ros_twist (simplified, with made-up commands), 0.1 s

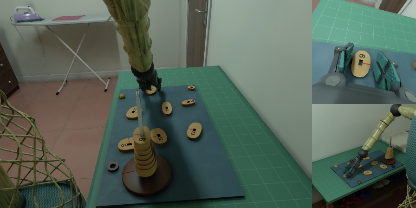R 685 240 42, 14 69 -71, 98 -21 -1, 62. Camera 653 -638 498, 5 84 -54, 99 -9 -5

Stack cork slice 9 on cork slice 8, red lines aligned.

twist: {linear: {x: 0.003, y: -0.001, z: -0.013}, angular: {x: 0.00, y: 0.00, z: 0.00}}
gripper: {position: 0.062}
